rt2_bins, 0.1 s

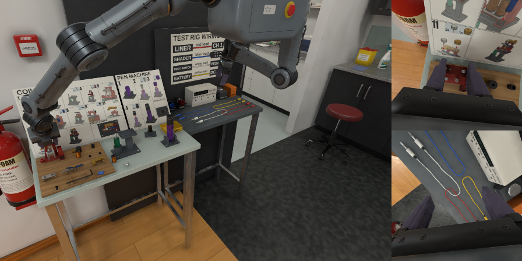R 391 -218 1098, 19 8 -98, 91 -40 14, 94. L 380 699 962, 57 1 -82, 1 -100 0, 40. Base. Camera -601 650 1523, 70 -50 -51, -56 -83 5

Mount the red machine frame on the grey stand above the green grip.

0 128 128 128 128 128 128 0 126 122 137 128 128 128 174 128 128 128
